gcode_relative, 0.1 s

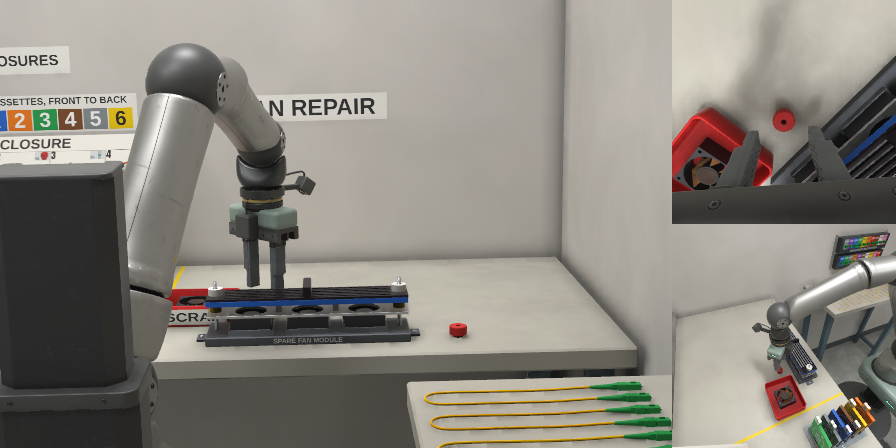R 552 -155 65, 0 0 -100, -70 -71 0, 46. Camera -1164 -250 501, 98 -1 -20, -2 -100 -2

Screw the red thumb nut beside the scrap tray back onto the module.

G91 G1 X0.5 Y-0.2 Z-13.0
